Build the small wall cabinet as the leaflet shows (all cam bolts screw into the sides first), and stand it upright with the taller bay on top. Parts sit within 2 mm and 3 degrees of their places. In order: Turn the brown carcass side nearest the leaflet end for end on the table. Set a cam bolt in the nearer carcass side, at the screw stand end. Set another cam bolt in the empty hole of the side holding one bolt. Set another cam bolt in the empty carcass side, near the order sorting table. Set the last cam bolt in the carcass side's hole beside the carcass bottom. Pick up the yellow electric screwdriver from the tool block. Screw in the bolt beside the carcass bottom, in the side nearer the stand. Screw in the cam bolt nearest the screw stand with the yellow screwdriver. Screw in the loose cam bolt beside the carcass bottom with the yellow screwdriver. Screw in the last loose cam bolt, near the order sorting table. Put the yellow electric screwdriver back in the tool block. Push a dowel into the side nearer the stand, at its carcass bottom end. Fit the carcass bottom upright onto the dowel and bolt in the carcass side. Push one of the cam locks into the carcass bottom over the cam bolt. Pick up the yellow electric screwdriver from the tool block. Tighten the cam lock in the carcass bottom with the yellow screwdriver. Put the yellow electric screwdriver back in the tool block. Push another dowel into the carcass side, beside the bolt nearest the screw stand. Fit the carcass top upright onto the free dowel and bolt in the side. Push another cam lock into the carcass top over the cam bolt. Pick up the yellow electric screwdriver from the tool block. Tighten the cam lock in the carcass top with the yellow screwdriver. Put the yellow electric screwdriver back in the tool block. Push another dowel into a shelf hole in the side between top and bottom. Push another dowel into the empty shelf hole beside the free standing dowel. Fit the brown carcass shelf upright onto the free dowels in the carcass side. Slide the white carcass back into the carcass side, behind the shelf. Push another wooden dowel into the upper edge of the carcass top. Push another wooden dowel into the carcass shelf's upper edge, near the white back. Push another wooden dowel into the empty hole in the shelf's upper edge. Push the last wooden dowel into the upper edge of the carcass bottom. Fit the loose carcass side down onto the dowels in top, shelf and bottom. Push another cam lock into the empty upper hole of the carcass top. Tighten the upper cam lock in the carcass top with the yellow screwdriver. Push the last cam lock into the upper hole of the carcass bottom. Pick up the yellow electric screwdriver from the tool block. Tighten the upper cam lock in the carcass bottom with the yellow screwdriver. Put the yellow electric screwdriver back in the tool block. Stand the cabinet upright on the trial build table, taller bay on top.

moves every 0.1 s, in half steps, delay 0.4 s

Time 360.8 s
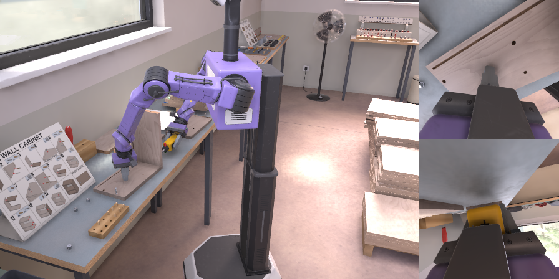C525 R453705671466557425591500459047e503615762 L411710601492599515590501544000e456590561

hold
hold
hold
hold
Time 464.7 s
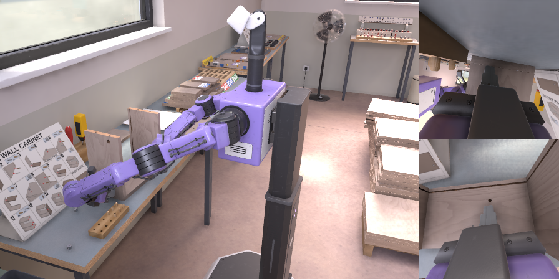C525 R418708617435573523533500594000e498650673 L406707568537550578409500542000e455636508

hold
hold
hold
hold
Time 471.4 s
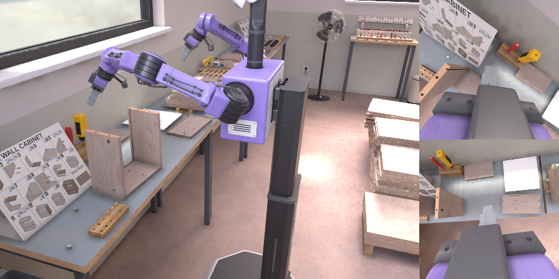C525 R466601700444582513523500597000e558598733 L378628611448585494489500599000e455573545

R499498496 B500500582
B500500584
B500500585
B500500585
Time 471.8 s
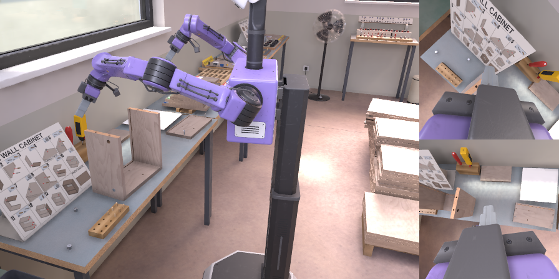C525 R448601681443582502504500600000e531598730 L379628576450585484470500595000e466573526

B500500583
B500500580
B500500575
B500500570
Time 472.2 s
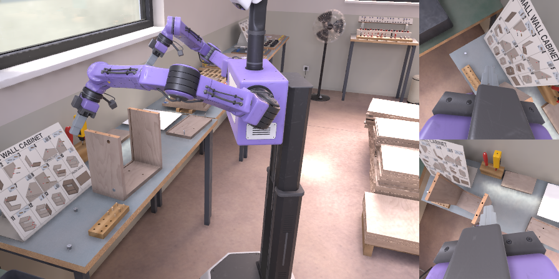C525 R429601648444582487477500597000e492598717 L391628529456585471445500584000e491573502

B500500563
R501500504 B500500556
L499498503 B500500548
B500500539
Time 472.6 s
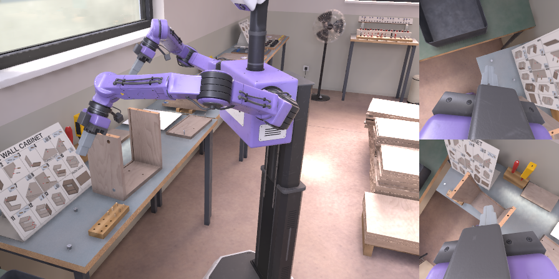C525 R421601618448582475456500590000e468598700 L410628493464585462428500569000e514573490

B500500528
L499500503 B500500518
R499500504 L497500505
B506500502
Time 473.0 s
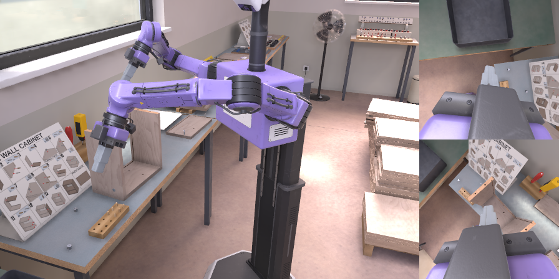C525 R419601599453582468444500583000e456598689 L426628473469585458419500559000e526573486

B519500500
B534500500
B546500500
R486506490 B555500500
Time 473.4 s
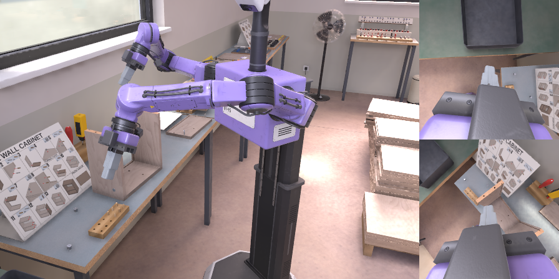C525 R419601590455582465439500579000e451598682 L434628466472585456416500554000e533573484

B562500501
B564500501
B562500501
B556500500
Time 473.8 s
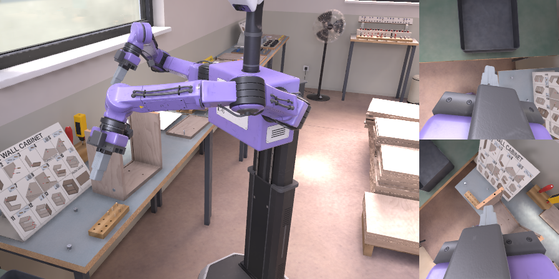C525 R410600585454581464439500579000e441598676 L425627461471585455416500554000e523573478

B547500500
B535500500
B521500501
B508500499
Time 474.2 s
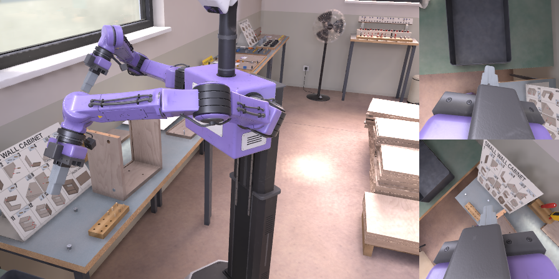C525 R387601570455582465439500579000e419598662 L402628446472585456415500553000e501573464

B500500495
B499500487
B500500478
L494502500 B500500469
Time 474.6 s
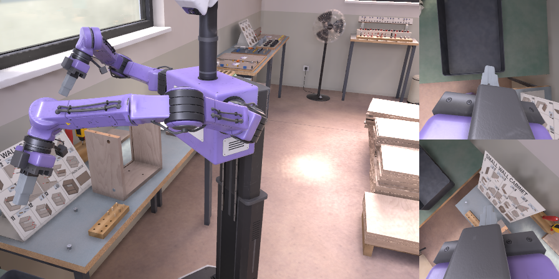C525 R373601561455582465439500579000e406598653 L388629436473585456415500553000e488573456

R492504500 L492504500 B500500461
L497500503 B500500454
B500500448
R506498505 B500500442
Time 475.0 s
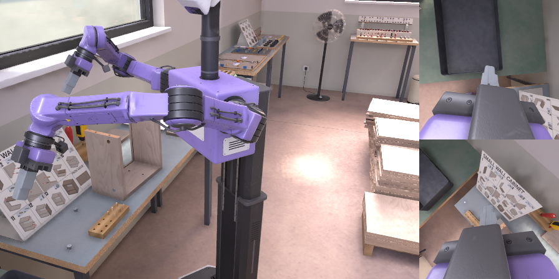C525 R375600566453582466441500581000e409598657 L386628441470585457417500556000e484573456

L501498502 B500500436
L498500501500502500500 B500500430
R498500501 B500500425
L499500504 B500500421
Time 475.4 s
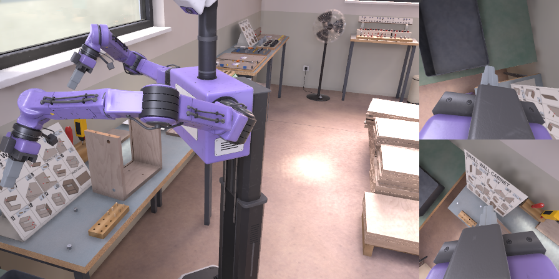C525 R376601586449582473454500589000e426598673 L368628461465585461426500567000e466573463

L501498504 B500500418
B500500416
R503500501500502500500 B500500414
B500500412
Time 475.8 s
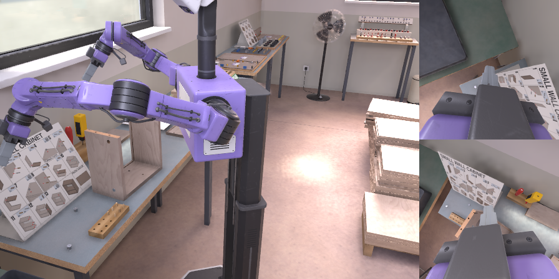C525 R381601610445582483470500595000e443598685 L351628488458585469440500580000e450573471

B500500412
B500500412
B500500414
B500500416
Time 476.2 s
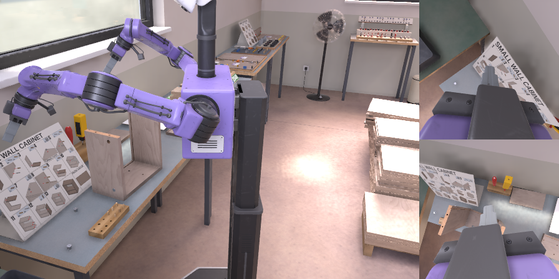C525 R395601640443582496494500600000e473598698 L337628529452585479461500592000e429573489

B500500419
B500500422
B500500427
B500500432
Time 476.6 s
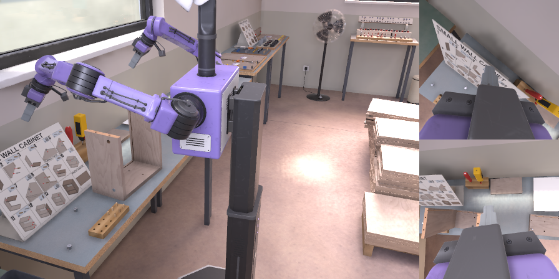C525 R417601668444582511520500598000e507598704 L333628575448585492485500599000e412573512

R499500498 B500500437
B500500443
L499500496 B500500450
R497498499 B500500458
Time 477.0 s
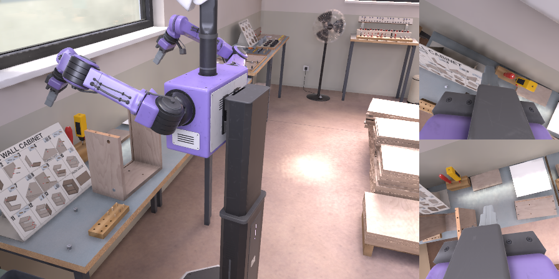C525 R442601686447582523541500591000e538598701 L339628614448585504507500600000e402573536

B500500465
B500500472
R497500499 B500500480
L499500496 B500500489
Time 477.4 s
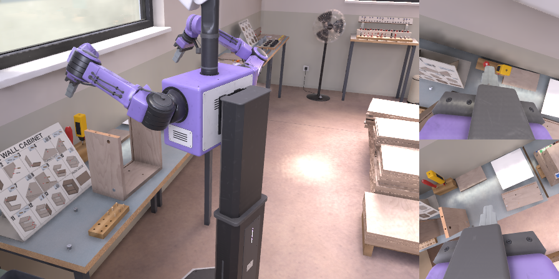C525 R463601696452582532556500583000e560598695 L349628643449585513524500597000e398573555

R497500497500498500500
hold
L497500497500498500500
hold
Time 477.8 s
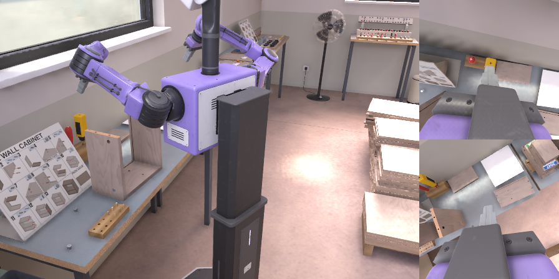C525 R474601700455582536563500578000e570597691 L356628656450585517532500595000e398573564

hold
hold
L502526499500500500540
L503554501500500500540
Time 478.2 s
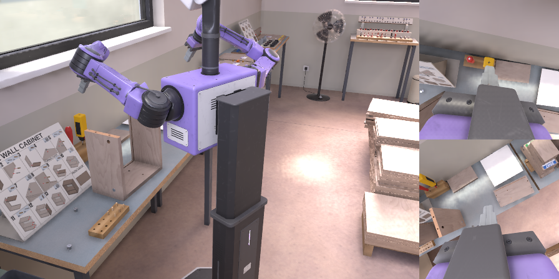C525 R474601700455582536562500578000e571597690 L357628657450585517533500594000e398573565

L503586501500502500540
L503602503500502500531
L505606503
L505600503
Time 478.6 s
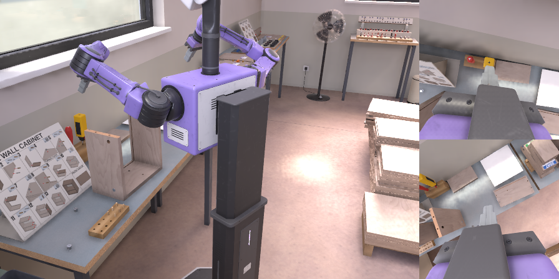C525 R474601700455582536562500578000e571597691 L357629657450585517532500595006e398574565

L505582503
L504562501
L503536501
L502516499
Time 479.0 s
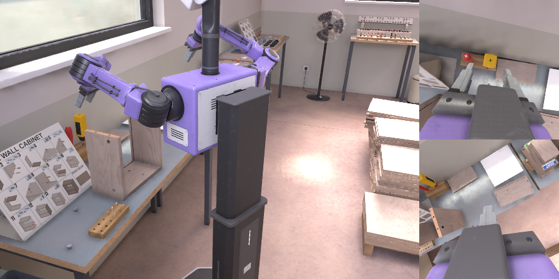C525 R474601700455582536562500578000e571598691 L357645657450585517533500594068e395580566

hold
hold
hold
L500498500
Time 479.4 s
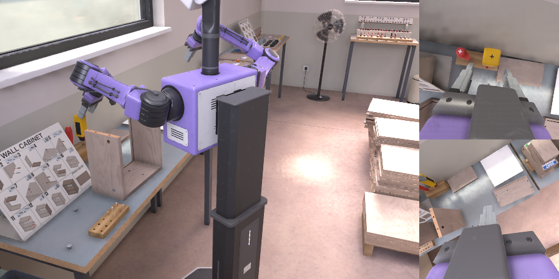C525 R474601700455582536562500578000e571597691 L358657657450585517533500594068e395585568

hold
L502498499
L504496499
hold
L502498499
hold
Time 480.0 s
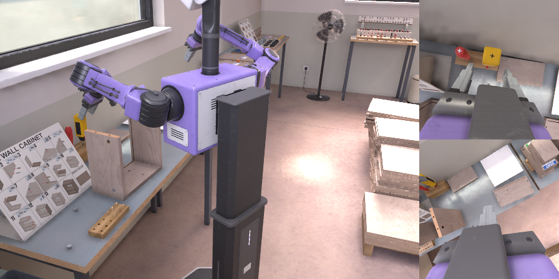C525 R474601700455582536562500578000e571598691 L358658657450585517533500594068e395586568

hold
L487526506501500502491
L472550511
L461572516499502503500
L457572518
L463566516
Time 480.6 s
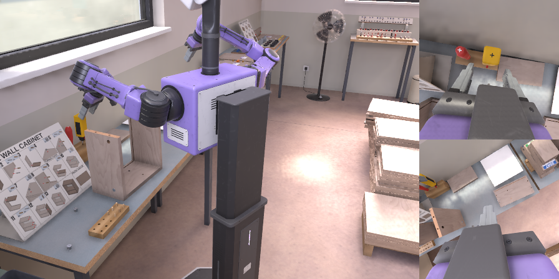C525 R474601700455582536562500578000e571597691 L358657657450585517533500594068e395585568

L468554512501500502500
L473544508
L475538508
L485526505
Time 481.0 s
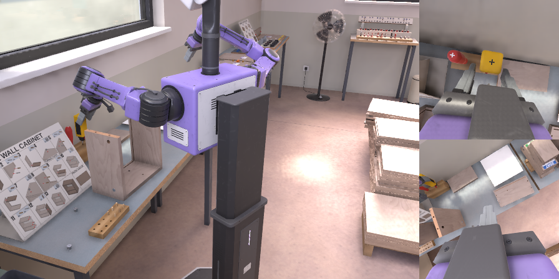C525 R474601700455582536562500578000e571597690 L353667660450585517533501594059e395593572

L492514502
hold
L500500500501500502460
L500498500501500502460
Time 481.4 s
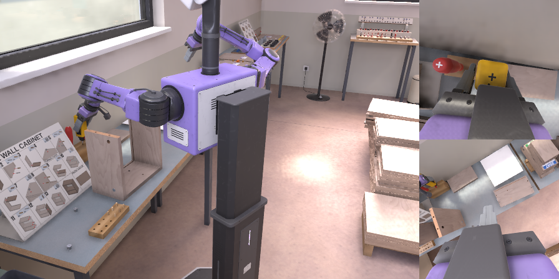C525 R474601700455582536562500578000e571597691 L348676661449584517533501594059e397600576

L500498500500500500460
L500498500500500500490
L500498500500500500490
L500498500500500500490
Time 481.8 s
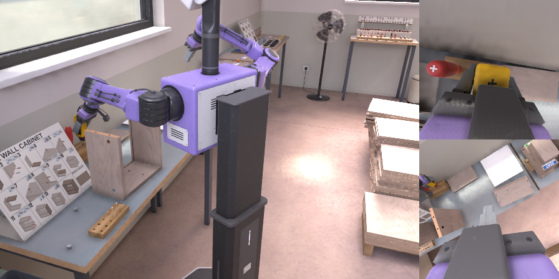C525 R474601700455582536562500578000e571598691 L347678662449584517533501594046e397602577

hold
hold
hold
hold
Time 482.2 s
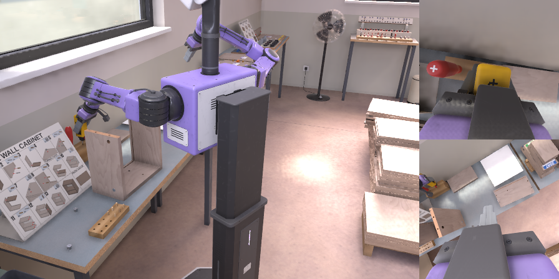C525 R474601700455582536562500578000e571598691 L347678662449584517533501594046e397602577

hold
L500478500
L502456499
L500436500
L502432499
L501430497
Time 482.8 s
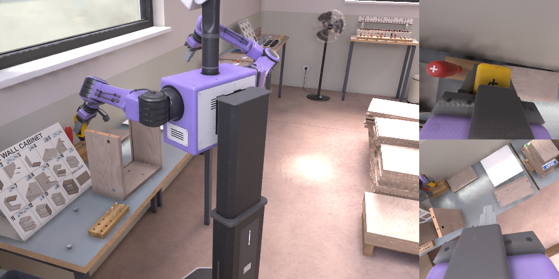C525 R474601700455582536562500578000e571597691 L346678662449584517533501594046e398602577

L502432499
L502438499
L500446500
L501462497
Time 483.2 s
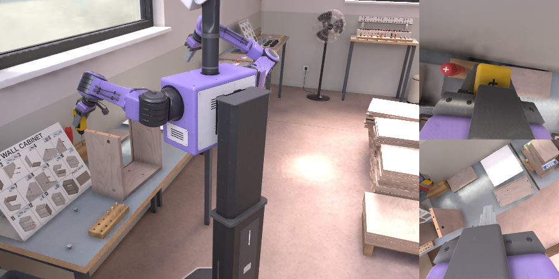C525 R474601700455582536562500578000e571598691 L347668662449584517533501594046e397597576

hold
hold
L500498500
hold
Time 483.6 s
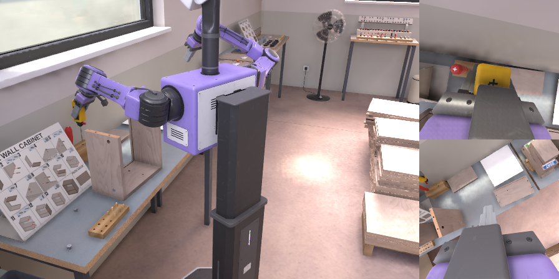C525 R474601700455582536562500578000e571597691 L347657662449584517533501594046e397590574

R499502498502498499500 L500492500
R487508492508486491500 L502462499
R471516482514470483500 L501426497
R456516468521452474500 L508390491501498497500
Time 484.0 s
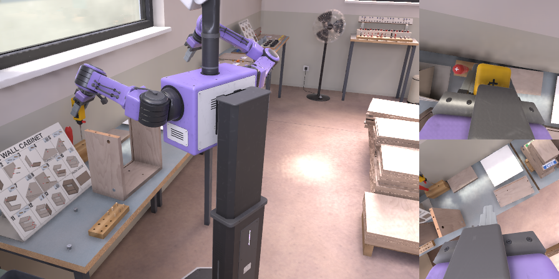C525 R474601700455582536562500578000e571598691 L347657662449584517533501594046e397590574

R447512458528440468500 L517374476504492492500
R444502448531434465500e413492523 L544386446506482479500
R445494444533432464500 L567410414508472466500
R445492438533432466500 L586444387509464455500e471458389
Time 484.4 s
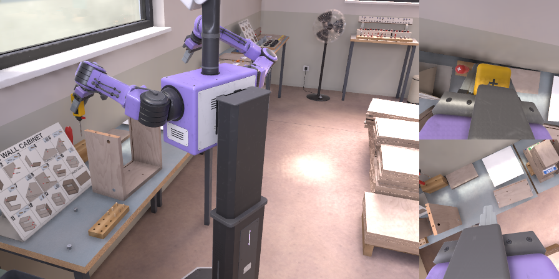C525 R470603698456583535550490586000e566597692 L347647661449584517533501594046e397585572

R446490435534432468500 L594468372510458451500
R447490433534432468500 L596486365510456446500
R447490433532430469500e413482498 L595492363510456444500
R449492432533430471500e412488494 L591496362510456444500
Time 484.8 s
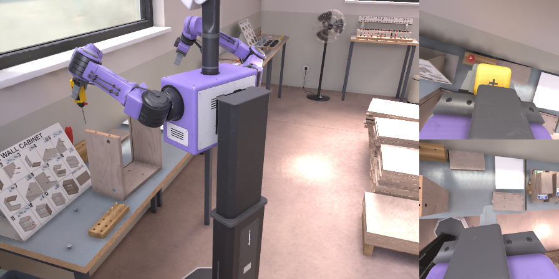C525 R461603690460585534513469594000e555596695 L354631652458590515522493597046e396576564

R451496430533430471500e415490491 L586496360510454444500
R452496427533430473500e418488486 L579498358512454444500
R453498425534430475500e428482483 L571498354511452442500
R453500425535428477500 L562498350511454442500
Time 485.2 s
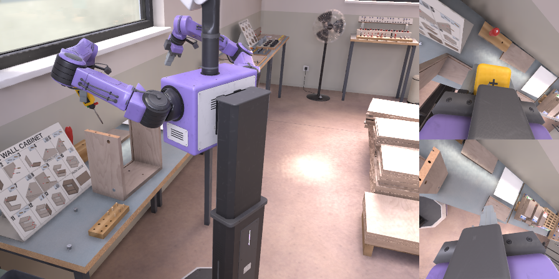C525 R451601677462586535462451579000e536592696 L372628626487598515490483598046e390575534

R454504427535428477500e434486477 L552496352511454442500
R454508427535428478500e436492476 L543498350511454442500
R456514426535428478500e431506474 L533500351509454443500
R455522424536428480500e433516475 L524502350510454444500
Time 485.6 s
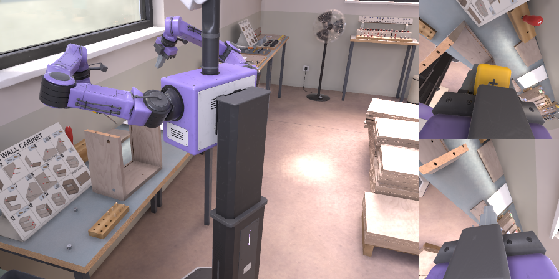C525 R443601666461585536430447549000e525590694 L384628605511597522461484591046e391582514

R457534423536428480500e438524476 L516504350510456444500
R457548423536428482500e440540475 L507510351510456446500
R461564422537426484500e437572472 L500518353510458446500
R463586422536426487500 L495534357509458449500
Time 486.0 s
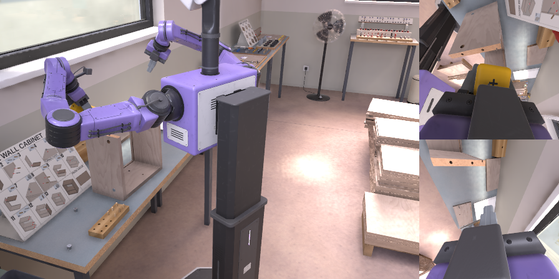C525 R435603653457583536412453502000e514589690 L390628579534587536434495575046e401601488

R464608425534428489500 L491550366510462451500
R468628432532436490500e467642462 L490582388508468458500
R474640437529442493500e485644459 L492610414505476469500
R481648445525452494500e506634465 L496636447502484480500
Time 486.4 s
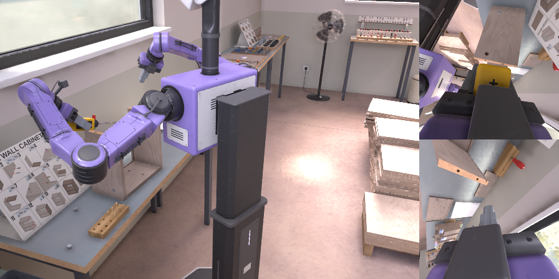C525 R428612639450580534417468455000e502595685 L391630553548570553418514556046e421621474

R486650454522458497500e523612474 L497648471
R490654463518464496500e532588482 L501654489
R493656471514470498500e534568489 L501654497
R493658477512476498500e531552492 L500654500
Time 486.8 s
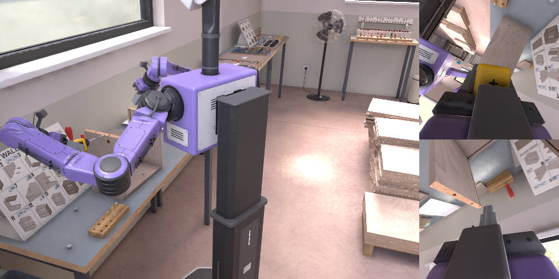C525 R421637626443577528442486419000e496624677 L389648534552555566414532541046e439628469

R494660481508480500500e527542493 L500654500
R495660485506484500500e522536491 L500648500
R499656490504488501500e517532488 L500636500
R500638494504492501500e510528486 L500612500
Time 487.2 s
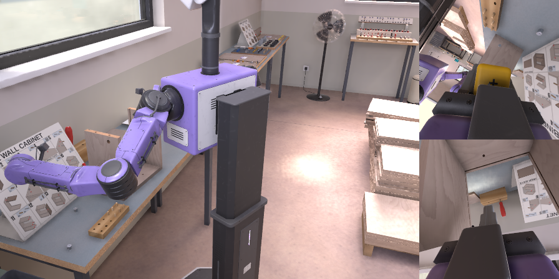C525 R420661620439575524457495410000e499635674 L389672532552554566415533540046e440630470

R502616499e508524485 L500584500e477520520
R503590501e505518488 L500548500
R503572503e503514491 L500520500
R503554501e501512491
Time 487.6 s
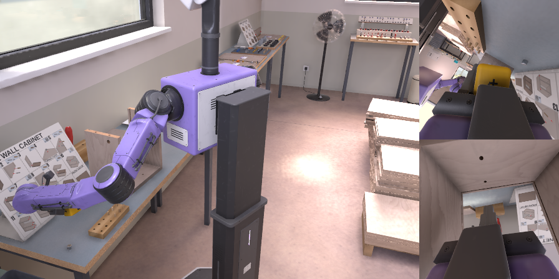C525 R419688617437574522466499406000e503642672 L389697532552554567415534540046e436636473

R501542502e502510493
R501534502e502508493
R500528500e500506494
R503520501e501504496
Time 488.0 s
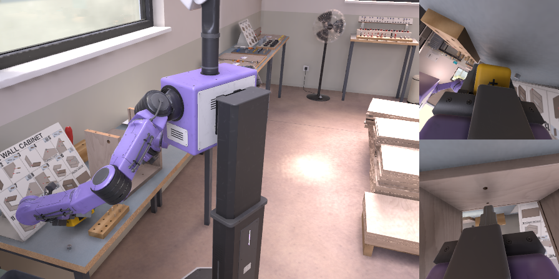C525 R419704616437574522467500406000e504646670 L389706532551554566414533539046e434639476

R503522501e501504497
Re501504497
hold
hold
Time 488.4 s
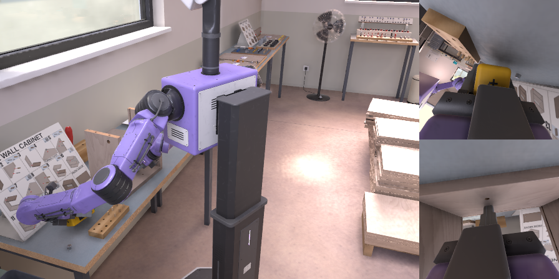C525 R419708616436573522467500406000e504647668 L390706532551554566414533539046e434639476

hold
hold
L496500501
L494500502
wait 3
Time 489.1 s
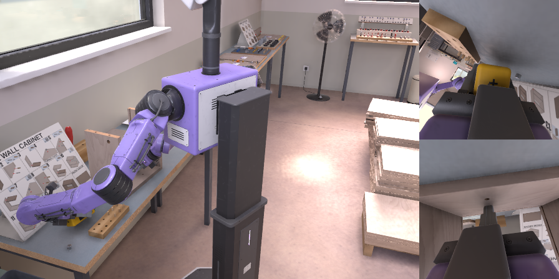C525 R419708616435573523467500406000e505648668 L389706532551554566414533539046e434639476

L506498513499500498500
L514494523
L518494530499500496500
L515494527
L510498520
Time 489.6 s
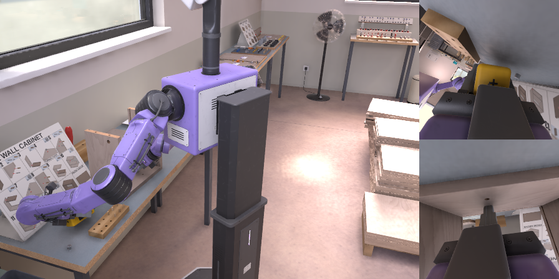C525 R419708616435573523467500406000e505648668 L389706533551554566414533539046e433639476

L505498517
hold
hold
hold
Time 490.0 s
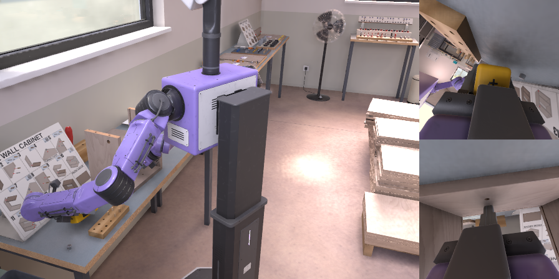C525 R419708616435573523467500406000e504648668 L392705537552554566415535539046e435640476

L503500510502500499500
hold
hold
hold
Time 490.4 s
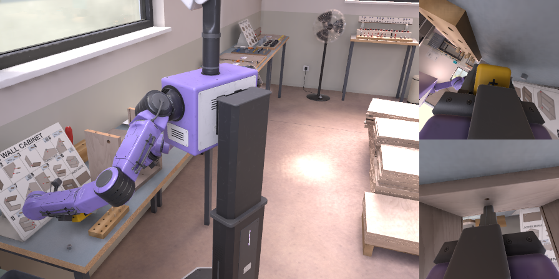C525 R419708616435573523467501406000e505648668 L392705538552554566415535539046e436640476

hold
hold
L506498511
L506498513
